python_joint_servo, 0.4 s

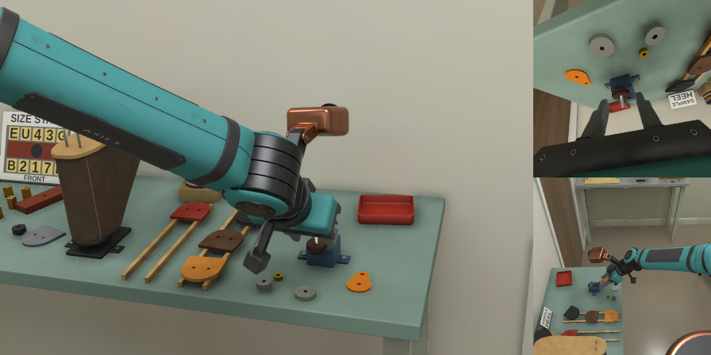R joints 67 1 124 58 33 -86, 411 -558 67, 63 -29 -72, 43 90 0, 44. Camera -441 -499 534, 92 0 -40, -3 -100 -7
arm.servo_j([1.166, 0.024, 2.163, 1.010, 0.574, -1.492])
arm.gripper.move(0.044)

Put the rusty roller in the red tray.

arm.servo_j([1.157, 0.043, 2.161, 1.040, 0.558, -1.520])
